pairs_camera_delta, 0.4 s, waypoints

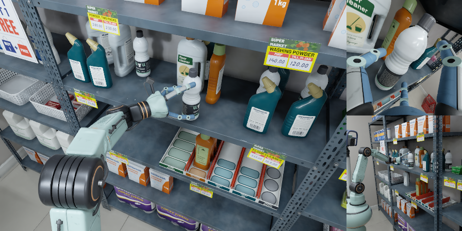R 46 -72 905, 89 -32 32, 45 58 -68, 127, tips 0 -51 146, 71 41 147, -71 41 147. Base. Camera 1071, 0 -72 -69

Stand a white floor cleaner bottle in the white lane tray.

position x=-32 y=+8 z=-9 rotation rx=-6.7 ry=+1.9 rz=-2.9 grip=-1 thumb thumb_x=+0 thumb_y=+1 thumb_z=+0 index index_x=+0 index_y=+0 index_z=+0 middle middle_x=+0 middle_y=+0 middle_z=+0 | base forward=+0 left=+0 turn_left=+0.0
